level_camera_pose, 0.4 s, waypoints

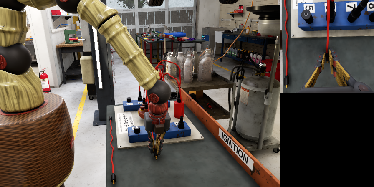R 41 509 743, -4 97 25, 99 0 16, 13. Base. Camera 548, -1 34 94, 100 4 0
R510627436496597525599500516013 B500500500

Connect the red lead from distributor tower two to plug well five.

R506612436500591542600496509000
